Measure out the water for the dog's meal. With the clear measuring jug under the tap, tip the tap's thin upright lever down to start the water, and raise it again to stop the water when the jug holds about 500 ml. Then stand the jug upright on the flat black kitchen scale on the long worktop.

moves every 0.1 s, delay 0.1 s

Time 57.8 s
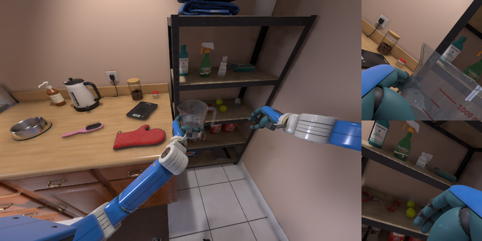C539 R581587353477588541522464591025t515527624i521567625m504567625e632531243 L513588356573518566567500426096t513514621i520395623m503399626e434626270

Lt503490502i499505501 B546513508
B539511507
B532509505
B523507504
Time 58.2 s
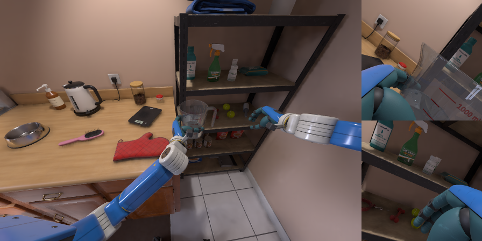C539 R581587353476588541522464591025t515527624i521567625m504567625e632531241 L513588356573518566567500426096t513514621i519395622m503399626e435626269

B514504503
hold
hold
hold
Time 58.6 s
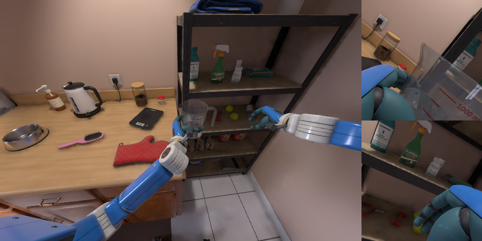C539 R581587353477588541522464591025t515527624i521567625m504567625e632530243 L513588356573518566567500426096t513514621i519395622m503399626e435626270

hold
hold
hold
hold
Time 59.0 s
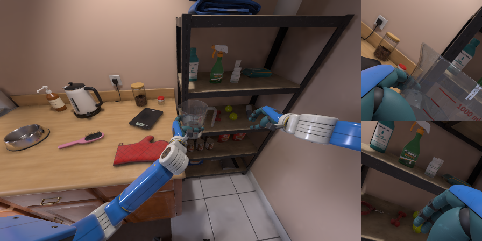C539 R581587353476588541522464591025t515527624i521567625m504567625e632531244 L513588356573518566567500426096t514514621i519395622m503399626e434626271

hold
hold
hold
hold
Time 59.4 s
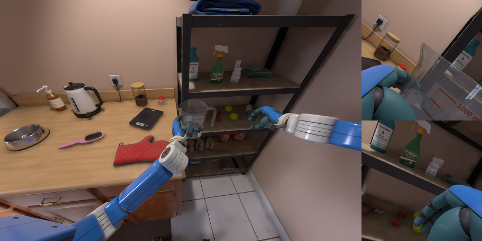C539 R581587353476588541522464591025t515527624i521567625m504567625e632531244 L513588356573517566567500426096t514514621i519395622m503399626e434626272

L488499503500499500500
L476500508500498500500
L463501514500496500500e478497497
L454501517500495499500e473496497
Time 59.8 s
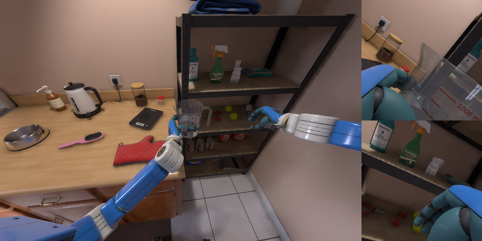C539 R581587353476588541522464591025t515527624i521567625m504567625e631531244 L506589359571518568569500427096t514514621i519395622m503399626e431626271

L449502520500495499500e471495496
L449502521500495500500e472494495
L451502522501494500500e475493497
L451503523501494500500e477492498
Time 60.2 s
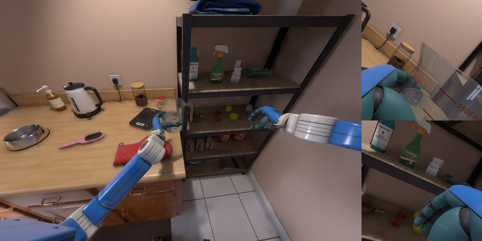C539 R581587353476588541522464591025t515527624i521567625m504567625e632531244 L486591368566518573574500433096t514514621i519395622m503399626e420624269

L453504526500494500500e480492500
L454503529500494500500e484490504
L457504532500494500500t501490502i501505502e488491508
L461505535500495500500e492491511
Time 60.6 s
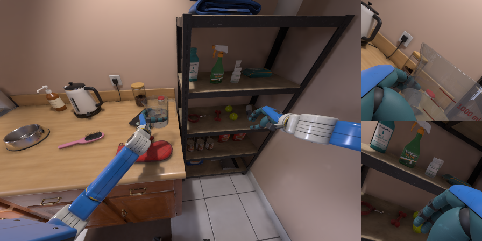C539 R581587353476588541522464591025t515527624i521567625m504567625e632531244 L467594381560518578579500439096t514514621i519395622m503399626e411621268

L464506539500495500500e497490516
L468505541501494500500e502489520
L472506543500494499500e507489524
L474507545500495499500e511488527
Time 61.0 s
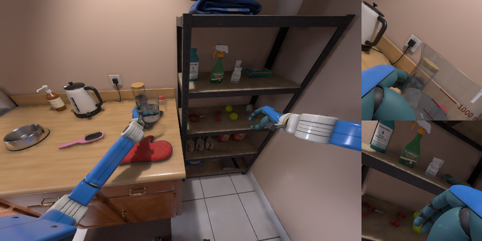C539 R581587353477588541522464591025t515527624i521567625m504567625e632531244 L453597398554517582584500445096t513514621i520395623m503399626e410616274

L477509545500495500500e515487528
L478513544500495500500e518487528
L481520539500496500500e521489526
L483526534e523491522
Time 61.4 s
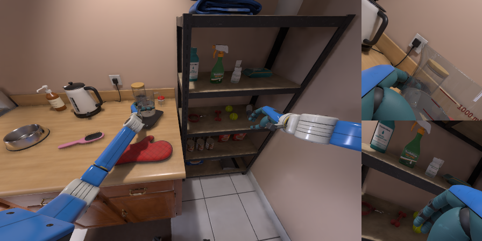C539 R581587353477588541522464591025t515527624i521567625m504567625e632531244 L442603418549517586587500451096t513514621i520395623m503399626e415611285

L489524522e521494516
L494519512500499500500e517496511
L498509503e510498506
L501501499e504499503
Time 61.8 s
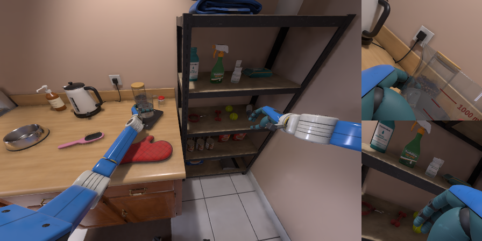C539 R581587353477588541522464591025t515527624i521567625m504567625e632531243 L438614427547518586588500452096t513514621i520395623m503399626e423609291

hold
L500496498
hold
L500498498t503490502i499505501
